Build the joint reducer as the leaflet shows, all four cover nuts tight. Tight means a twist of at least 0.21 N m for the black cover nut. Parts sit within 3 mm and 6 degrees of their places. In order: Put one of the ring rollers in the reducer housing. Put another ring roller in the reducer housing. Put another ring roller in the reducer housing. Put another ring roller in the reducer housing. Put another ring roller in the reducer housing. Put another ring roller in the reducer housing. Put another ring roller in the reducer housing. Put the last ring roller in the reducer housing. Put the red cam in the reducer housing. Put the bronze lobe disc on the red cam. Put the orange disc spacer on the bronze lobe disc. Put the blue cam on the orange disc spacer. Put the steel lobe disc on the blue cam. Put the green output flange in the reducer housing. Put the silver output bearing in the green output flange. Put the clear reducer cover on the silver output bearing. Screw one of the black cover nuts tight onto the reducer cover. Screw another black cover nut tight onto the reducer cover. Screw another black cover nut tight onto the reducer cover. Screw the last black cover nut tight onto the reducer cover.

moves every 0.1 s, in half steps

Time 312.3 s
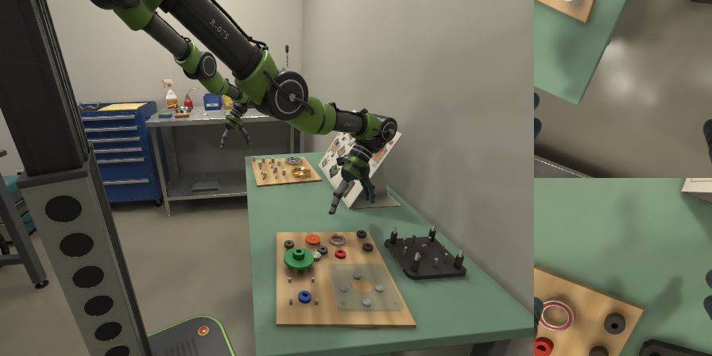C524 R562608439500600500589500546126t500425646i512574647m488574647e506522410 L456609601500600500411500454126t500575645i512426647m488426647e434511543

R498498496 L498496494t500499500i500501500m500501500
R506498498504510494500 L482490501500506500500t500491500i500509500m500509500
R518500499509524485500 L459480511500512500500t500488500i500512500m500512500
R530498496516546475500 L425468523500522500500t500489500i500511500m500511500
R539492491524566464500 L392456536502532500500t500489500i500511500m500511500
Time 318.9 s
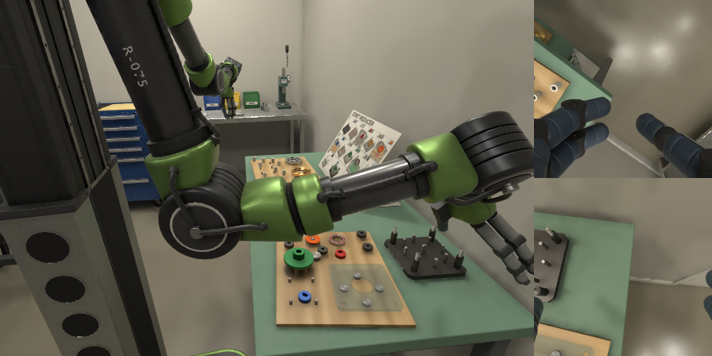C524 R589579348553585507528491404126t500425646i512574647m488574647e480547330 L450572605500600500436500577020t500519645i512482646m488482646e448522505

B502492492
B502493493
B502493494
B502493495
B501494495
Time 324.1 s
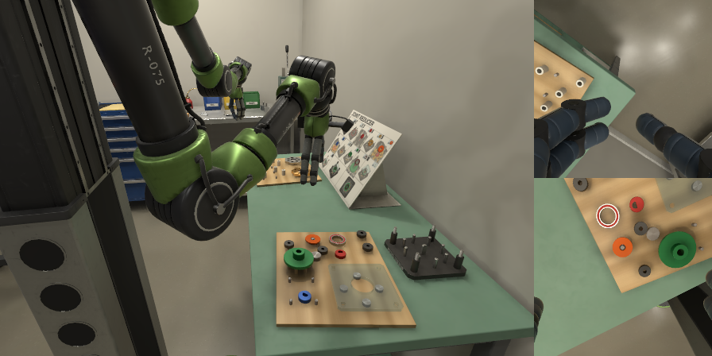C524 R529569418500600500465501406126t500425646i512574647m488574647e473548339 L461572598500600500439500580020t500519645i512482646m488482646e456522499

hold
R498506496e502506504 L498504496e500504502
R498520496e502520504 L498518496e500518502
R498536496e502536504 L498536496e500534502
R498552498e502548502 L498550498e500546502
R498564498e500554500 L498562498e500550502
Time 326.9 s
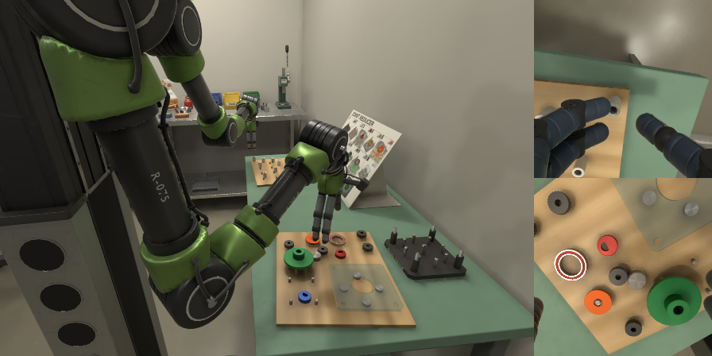C524 R539597397504600501452503413126t500425646i512574647m488574647e469580331 L478609587499600500488500599020t500519645i512482646m488482646e458563486

R566476347499532490500
R566476347499532490500
R567476345501532490500
R567476343501534492500
R569476343501534492500
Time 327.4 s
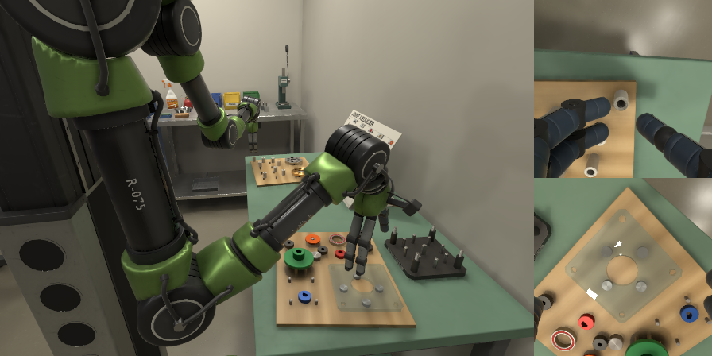C524 R553592366510600501433508426126t500425646i512574647m488574647e465581326 L480610586500600500494500600020t500519645i512482646m488482646e458564485

R567478343501534492500
R569476343503532490500
R568476349503532490500
R557480372501526492500
R543486401502520494500
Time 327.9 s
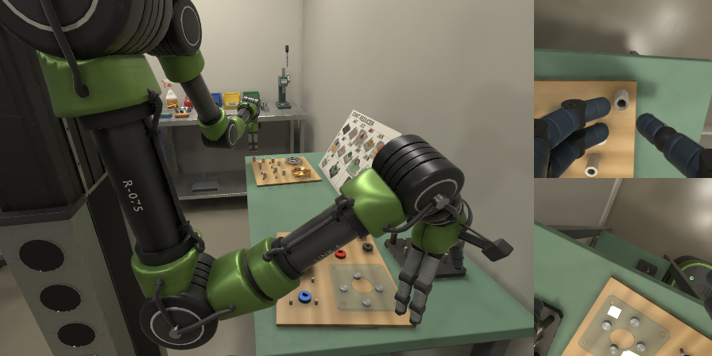C524 R567588334516599501418514444126t500425646i512574647m488574647e471580324 L480610586500600500494500600020t500519645i512482646m488482646e458564485

R524490440500512496500
R510494469
hold
hold
hold
R500500498
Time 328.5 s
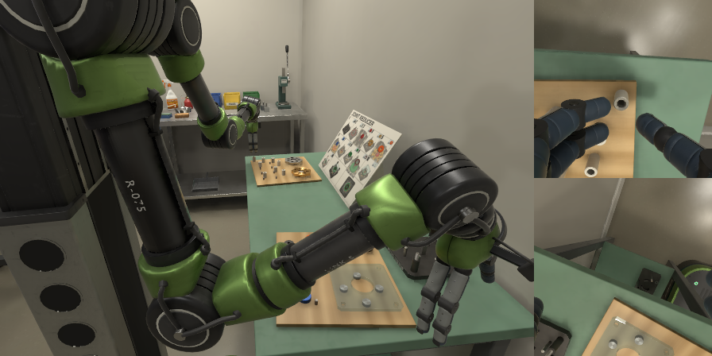C524 R570587327517598500416515448126t500425646i512574647m488574647e473580323 L480610586500600500494500600020t500519645i512482646m488482646e458564485

hold
hold
R500500498
hold
R500500498
R500500496
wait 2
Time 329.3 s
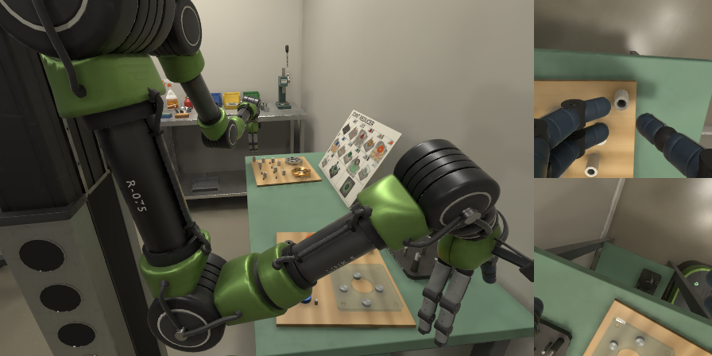C524 R571587327517598500416515448126t500425646i512574647m488574647e473580323 L480610586500600500494500600020t500519645i512482646m488482646e458564485

R498500498
L498508498
L498528498
L498544498
L500550498
L500542498
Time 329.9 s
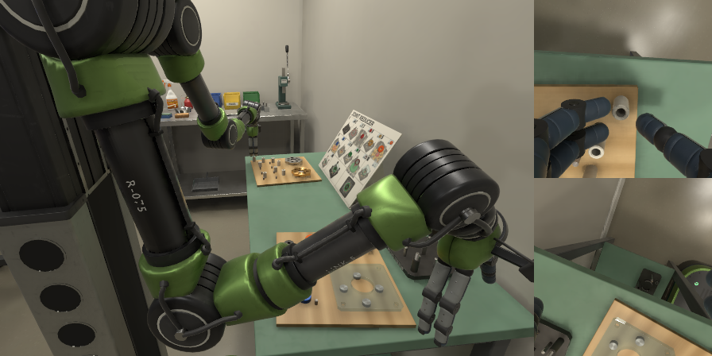C524 R571587327517598500416515448126t500425646i512574647m488574647e473580323 L480616586500600500494500600020t500519645i512482646m488482646e458564485

L500528498
L498516498
hold
hold
hold
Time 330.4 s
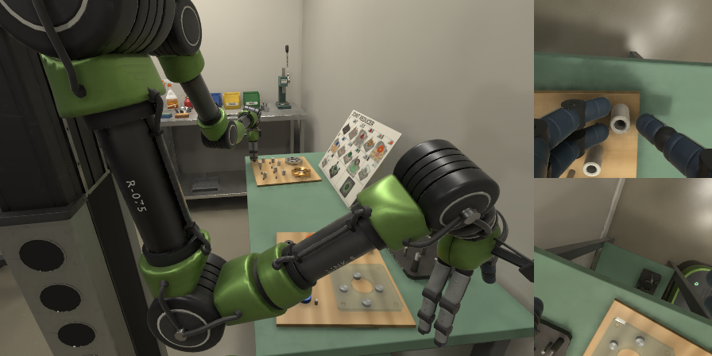C524 R571587327517598500416515448126t500425646i512574647m488574647e473580323 L480620586500600500494500600020t500519645i512482646m488482646e458564485

hold
Lt500496500i500504500m500504500
hold
Lt500495500i500504500m500504500
Lt500495500i500504500m500504500
Lt500495500i500504500m500504500
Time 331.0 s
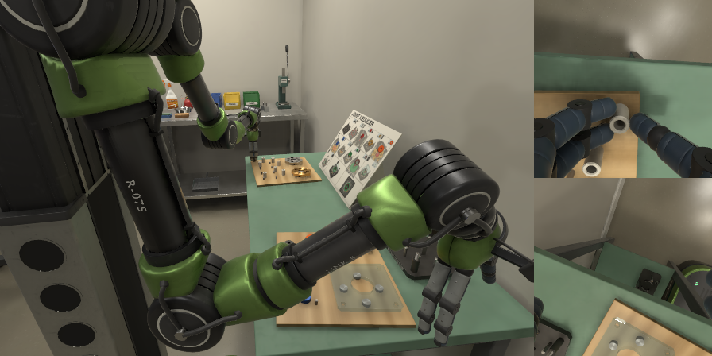C524 R571587327517598500416515448126t500425646i512574647m488574647e473580323 L480620586500600500494500600010t500513645i512487646m488486646e458564485

Lt500495500i500504500m500504500
Lt500501500i500504500m500499500
Lt500498499i500501499m500502499
Lt500495497i500503498m500504498
Lt500493497m500505498
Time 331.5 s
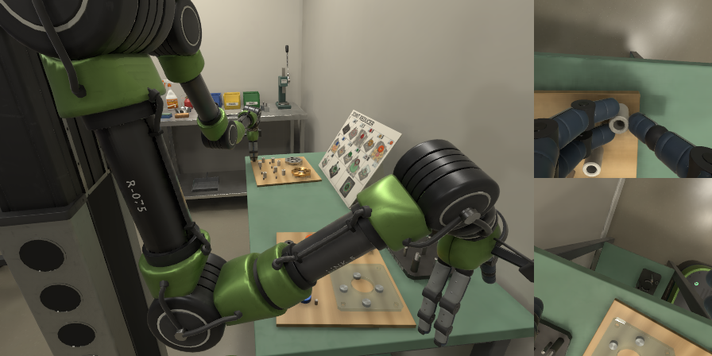C524 R571587327517598500416515448126t500425646i512574647m488574647e473580323 L480620586500600500494500600007t500512645i512489646m488487646e458564485

L500494498t500495498i500502499m500504499
L500490498t500496499
L500480496
L498466496
L503456488500502500500i500503499m500505498
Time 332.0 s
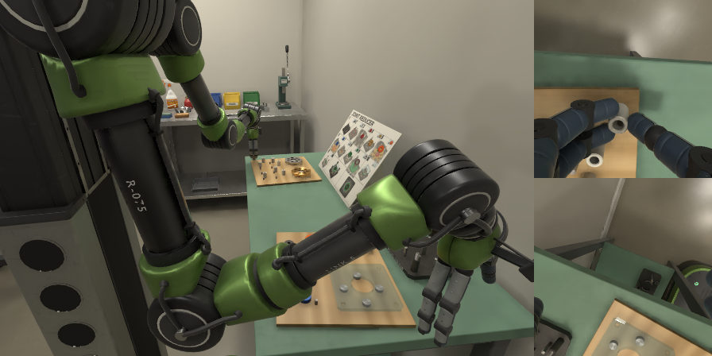C524 R571587327517598500416515448126t500425646i512574647m488574647e473580323 L480617586500600500494500600007t500511645i512488646m488487647e458564485

L516448471
L534456441500504500500t500495498
L554468412498504500500
L568482385498506500500i500504499
L579488370498506500500t500494498m500505498
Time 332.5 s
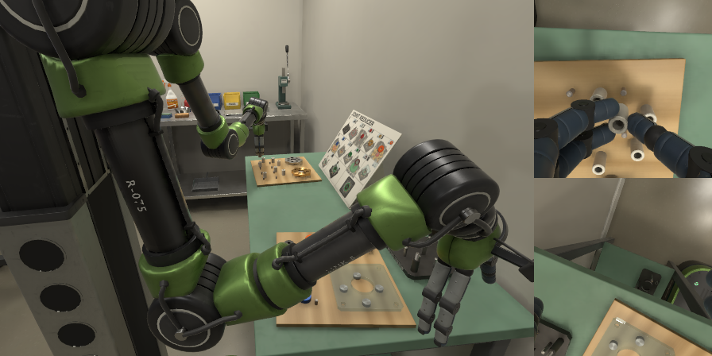C524 R571587327517598500416515448126t500425646i512574647m488574647e473580323 L490610571500600500497500600006t500511645i512489646m488487646e459569476

L583490362498506500500
L584490360498508500500
L584490358498508500500t500495498
L586492358498508500500
L586492358498506500500
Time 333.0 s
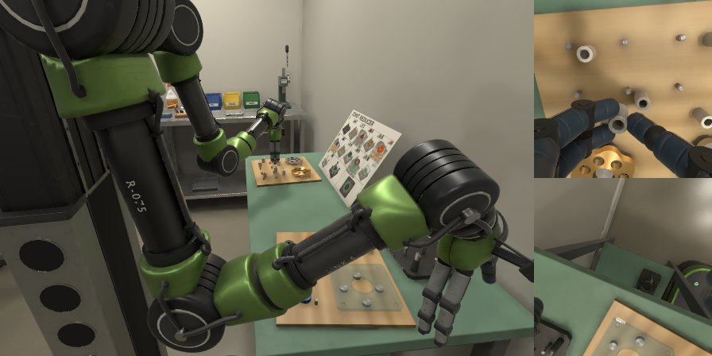C524 R571587327517598500416515448126t500425646i512574647m488574647e473580323 L508608541499600500502500600006t500511645i512488646m488487646e460576458

L586492358498506500500
L586492358496508500500
L586492358496508498500
L586492358496508498500
L586492358498508500500
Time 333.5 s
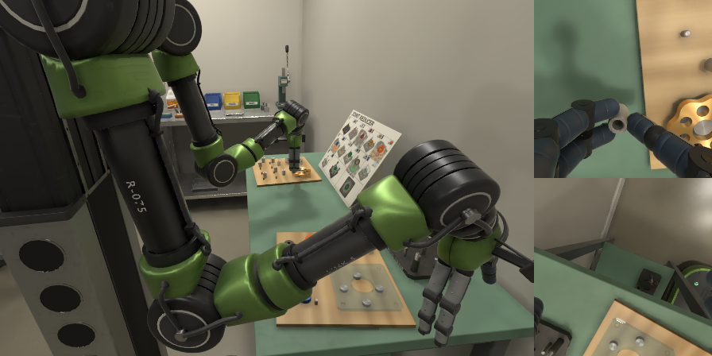C524 R571587327517598500416515448126t500425646i512574647m488574647e473580323 L526607512499600499507501600006t500511645i512488646m488487646e460578446

L586492360498506500500
L586492360498506500500
L586492360496508498500
L586492358496508498500
L586492358498508500500
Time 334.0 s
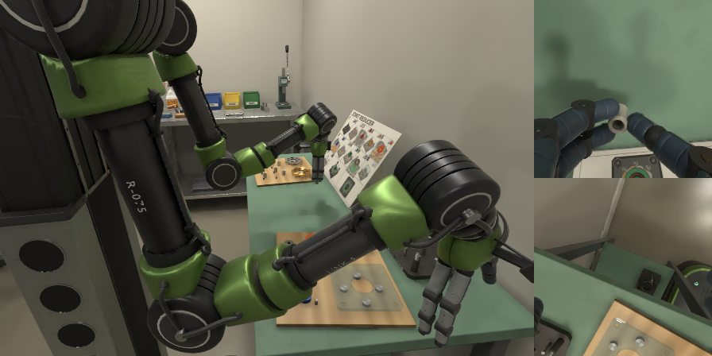C524 R571587327517598500416515448126t500425646i512574647m488574647e473580323 L545605482499600498513502599006t500511645i512488646m488487646e464578441

L586492358498508500500
L586490360498508500500
L586490360
L586490360496506498500
L586492360496508498500
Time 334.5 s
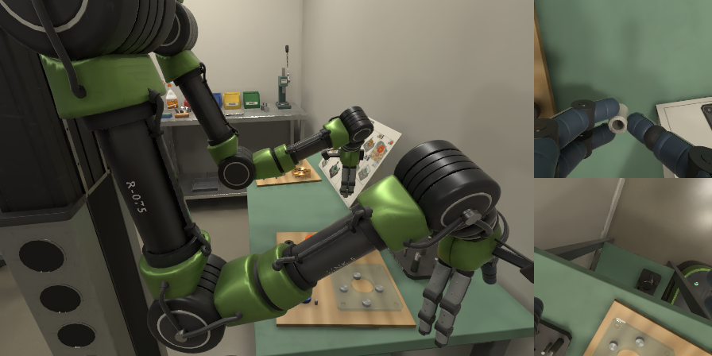C524 R571587327517598500416515448126t500425646i512574647m488574647e473580323 L563604452499600497518503598006t500511645i512488646m488487646e477575435

L584492360
L584492360498508500500
L584492360498508500500
L584494360498508500500
L577498368498506498500
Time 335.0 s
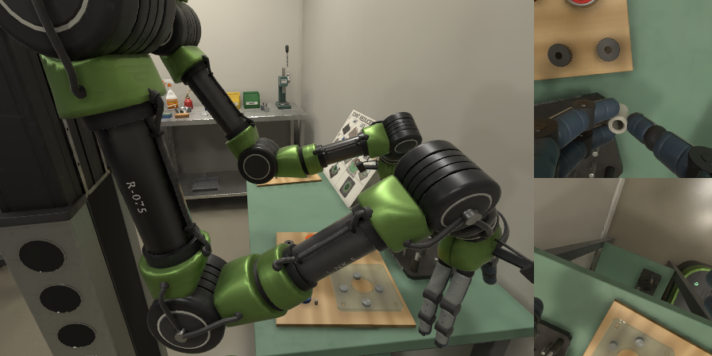C524 R571587327517598500416515448126t500425646i512574647m488574647e473580323 L582603423498600497523504597006t500511645i512488646m488487646e494566425

L566502387498506498500
L548512416
L531524450
L514528475498502498500
L503522492
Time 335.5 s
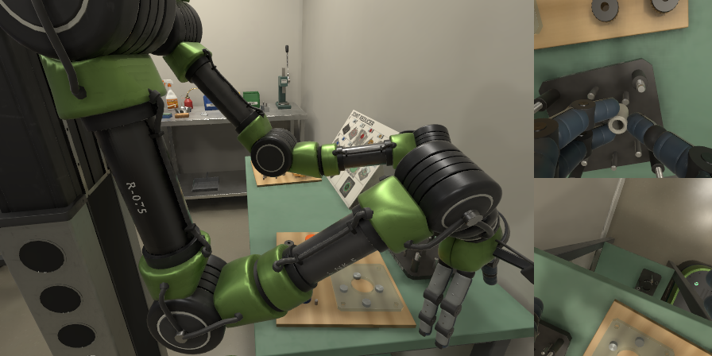C524 R571587327517598500416515448126t500425646i512574647m488574647e473580323 L590607408498600496525504597006t500511645i512488646m488487646e503558417

hold
hold
L498500502
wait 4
L496498504
hold
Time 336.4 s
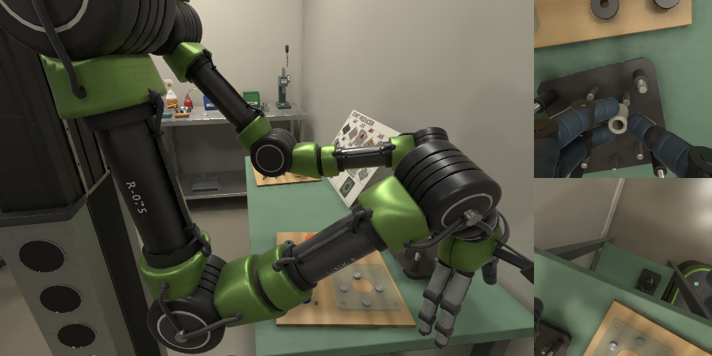C524 R571587327517598500416515448126t500425646i512574647m488574647e473580323 L590608408499600495526505597006t500511645i512488646m488487646e503558417

hold
L498500502
L498500502
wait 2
L498500502
L498504504
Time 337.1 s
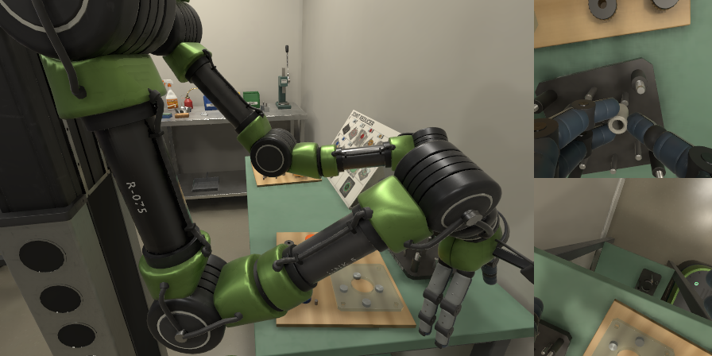C524 R571587327517598500416515448126t500425646i512574647m488574647e473580323 L590608409499600496526505597006t500511645i512488646m488487646e503558417

L498508504500500502500
L500512504
L500512504
L500512504502500502500
L498510504
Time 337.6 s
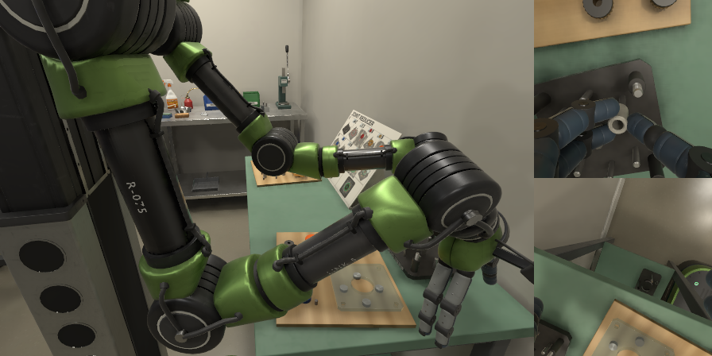C524 R571587327517598500416515448126t500425646i512574647m488574647e473580323 L591611410497600496526504597006t500511645i512488646m488487646e504557417

L498508504
L498508502
L498510502
L498510502
L496510502
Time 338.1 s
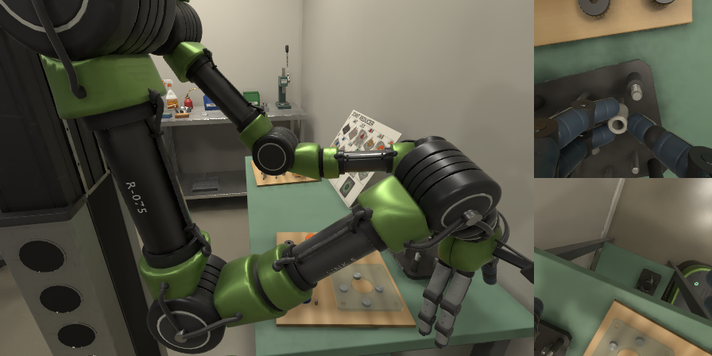C524 R571587327517598500416515448126t500425646i512574647m488574647e473580323 L591613410497600497526504597006t500511645i512488646m488487646e504557417

L496512502
L496512500
L498512500
L498512500
L498512502t500496499i500505498m500506498
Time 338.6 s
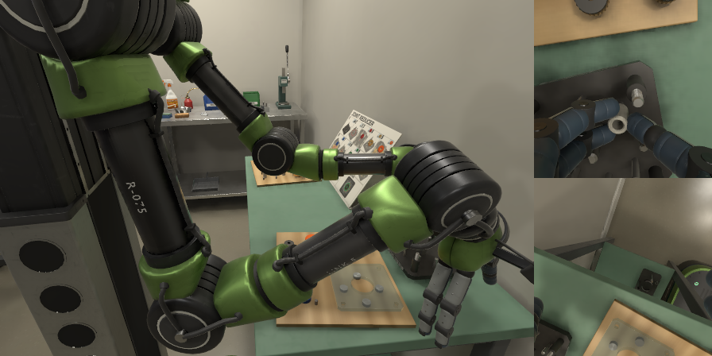C524 R571587327517598500416515448126t500425646i512574647m488574647e473580323 L591616410497600497526504597006t500511645i512488646m488487646e504557417

L498512502
L498512502
L498510500
L498510502
L498512502
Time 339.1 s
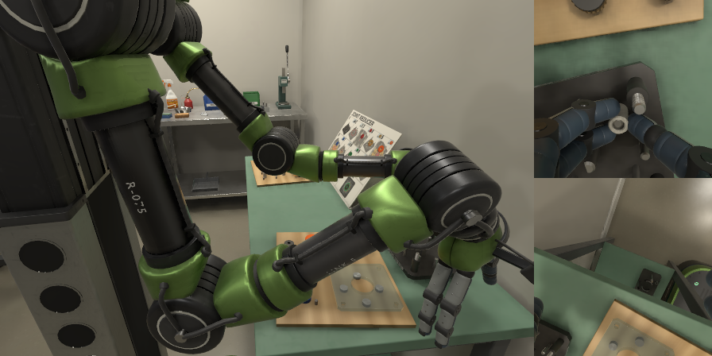C524 R571587327517598500416515448126t500425646i512574647m488574647e473580323 L591619410497600497526504597006t500511645i512489646m488488646e504557417

L498510502
hold
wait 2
Lt500497499i500502499m500503499
Lt500499500i500501500m500501500
Lt500502500i500498500m500498500
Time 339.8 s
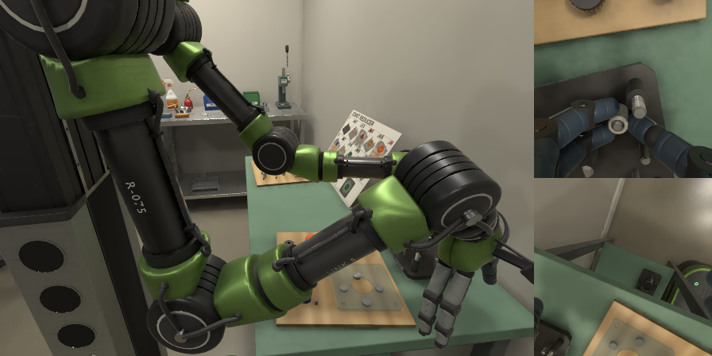C524 R571587327517598500416515448126t500425646i512574647m488574647e473580323 L591620410497600497526504597007t500512646i512488646m488487647e504557417

Lt500503500i500497500m500497500
Lt500504500i500496500m500496500
Lt500506500i500494500m500495500
hold
Li500498500m500499500
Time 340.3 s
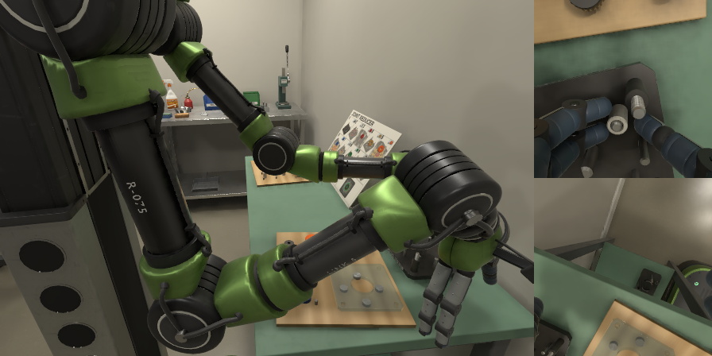C524 R571587327517598500416515448126t500425646i512574647m488574647e473580323 L591620410497600497526504597020t500519646i512482646m488481646e504557417

hold
Lt500501500
hold
L498496500
L498486500
L498472500
L494454504
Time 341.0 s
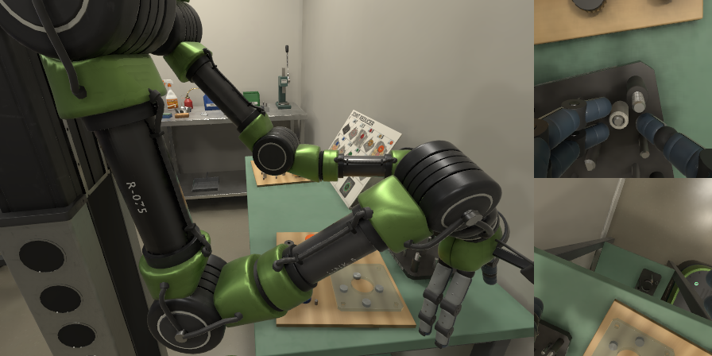C524 R571587327517598500416515448126t500425646i512574647m488574647e473580323 L591617410497600497526504597020t500519646i512482646m488482646e504557417

L491432511
L477430538
L453446579
L428470617
L415488638
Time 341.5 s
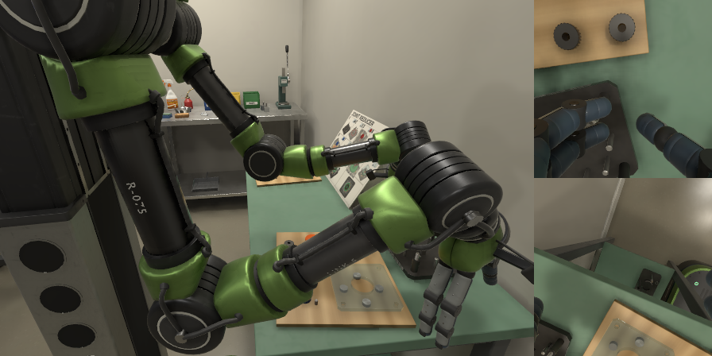C524 R571587327517598500416515448126t500425646i512574647m488574647e473580323 L583607423498600496526504597020t500519646i512482646m488482646e498563422

L410498647502498500500
L410504649
L410504649
L410504647502500500500
L410504647
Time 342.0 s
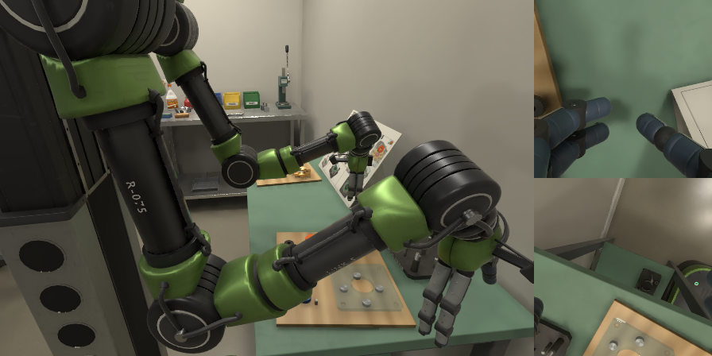C524 R571587327517598500416515448126t500425646i512574647m488574647e473580323 L565607454498600497525504597020t500519646i512482646m488482646e480573434

L410506645
L412506646504500498500
L412506646
L410504647
L410504645
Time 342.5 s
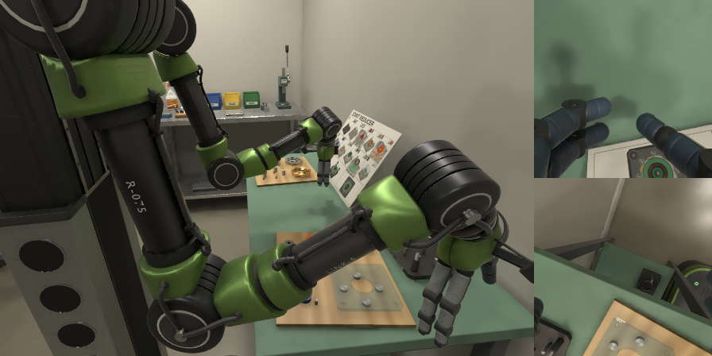C524 R571587327517598500416515448126t500425646i512574647m488574647e473580323 L547609485499600498525503597020t500520646i512482646m488482646e466578441

L410504645
L412504644
L412504644504498500500
L412506644
L410506645
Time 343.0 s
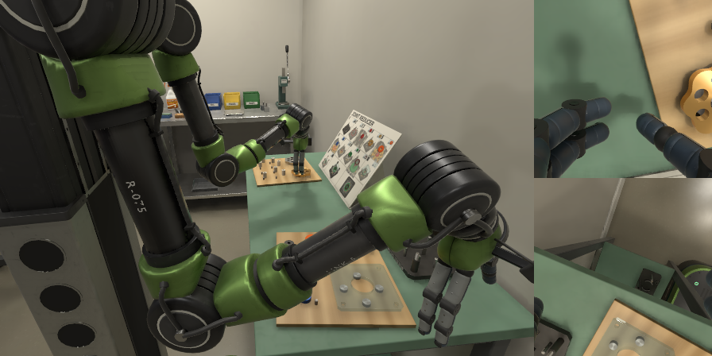C524 R571587327517598500416515448126t500425646i512574647m488574647e473580323 L529610516499600498525502597020t500520646i512482646m488482646e461578446

L410504645504500498500
L419502632
L435502607
L455502571
hold
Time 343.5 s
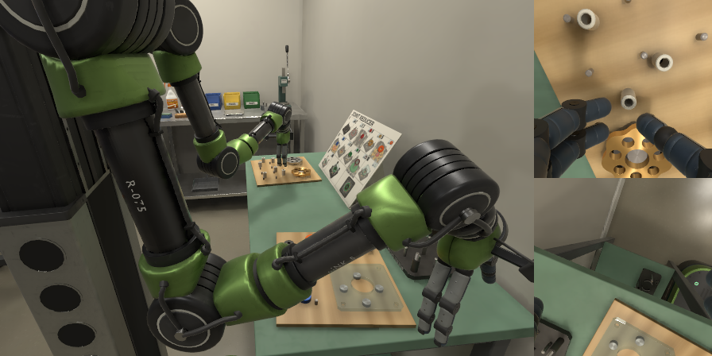C524 R571587327517598500416515448126t500425646i512574647m488574647e473580323 L515611540500600499525501597020t500520646i512482646m488482646e460577455

L489498513
hold
hold
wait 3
L500498496
L500498494
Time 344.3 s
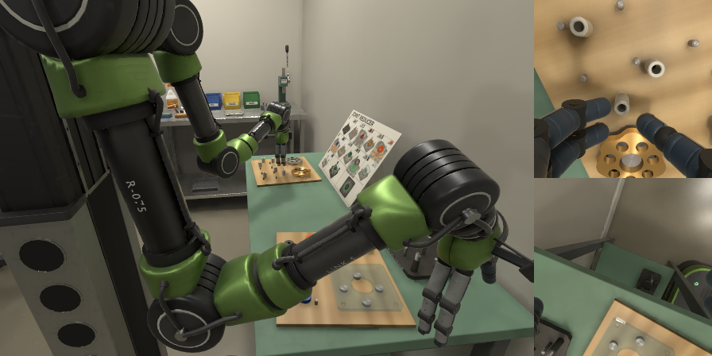C524 R571587327517598500416515448126t500425646i512574647m488574647e473580323 L514611541500600500525500597020t500520646i512482646m488482646e460576456

hold
hold
hold
L502502502
L506508504
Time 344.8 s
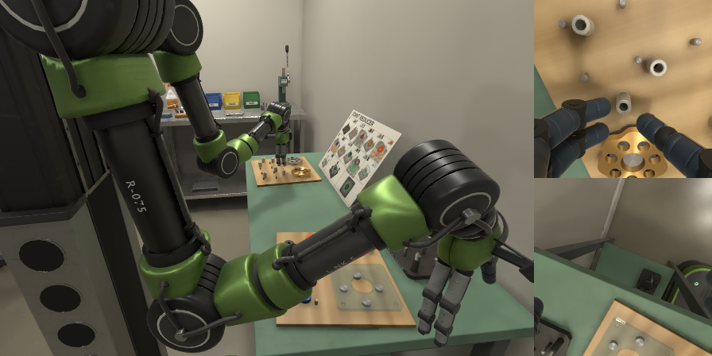C524 R571587327517598500416515448126t500425646i512574647m488574647e473580323 L514611540500600500525500597020t500520646i512482646m488482646e460577456

L506522502
L502534500
L500542498
L498542500
L498534498
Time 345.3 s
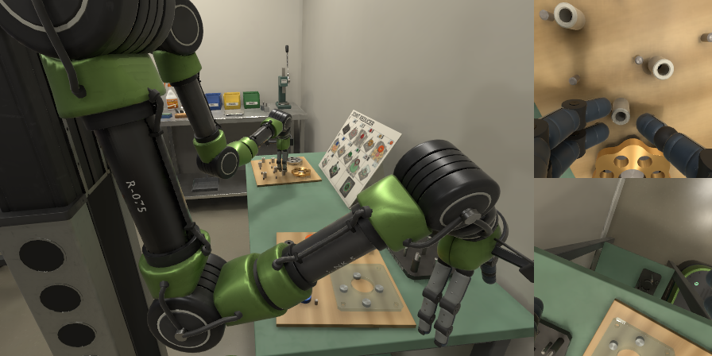C524 R571587327517598500416515448126t500425646i512574647m488574647e473580323 L515619541500600500525500597020t500520646i512482646m488482646e460577455

L498522498
hold
hold
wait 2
Lt500495500i500504501m500505500
hold
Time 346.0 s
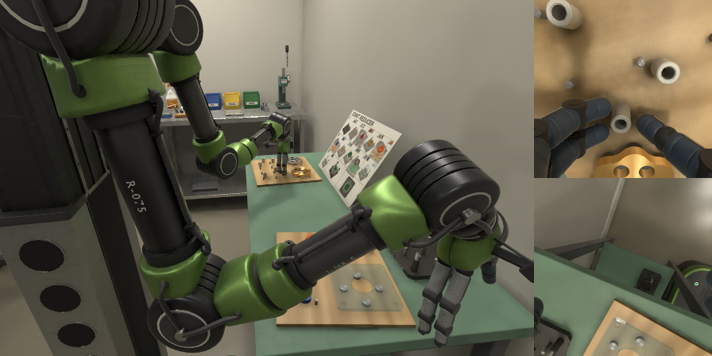C524 R571587327517598500416515448126t500425646i512574647m488574647e473580323 L515621541500600500525500597019t500519646i512483646m488483647e460577455

Lt500495500i500504500m500505500
Lt500495500i500506500m500505500
Lt500495500i500506500m500505500
Lt500497500i500506500m500505500
L498496500t500498499i500502499m500501500
